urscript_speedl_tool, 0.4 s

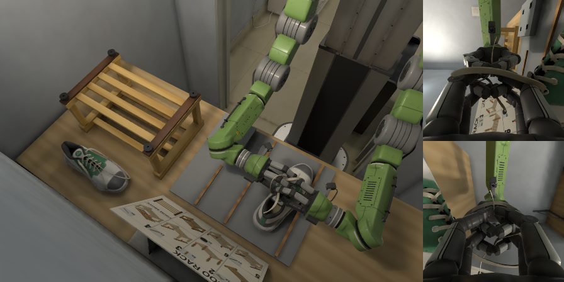R 201 852 320, 83 0 -56, 0 -100 -1, 0, tips 18 -3 143, 18 8 143, -18 10 143, -18 -3 141. L 168 854 323, -83 1 56, 0 100 -1, 0, tips 18 1 143, 18 -11 145, -18 -5 143, -18 6 142. Base. Camera 1024, -4 87 49, 100 4 0

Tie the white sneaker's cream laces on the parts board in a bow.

speedl(in_tool([0.001, -0.003, -0.007, 0.00, 0.00, 0.00]), a=5) # right
rq_move(255) # right
set_thumb([0.000, 0.000, 0.000]) # right
set_index([0.000, 0.000, 0.000]) # right
set_middle([0.000, -0.012, -0.004]) # right
set_ring([0.000, 0.000, 0.000]) # right
speedl(in_tool([0.001, 0.003, -0.008, 0.00, 0.00, 0.00]), a=5) # left
rq_move(255) # left
set_thumb([0.000, 0.000, 0.000]) # left
set_index([0.000, 0.000, 0.000]) # left
set_middle([0.000, 0.000, 0.000]) # left
set_ring([0.000, 0.000, 0.000]) # left
set_base([0.000, 0.000, 0.000])
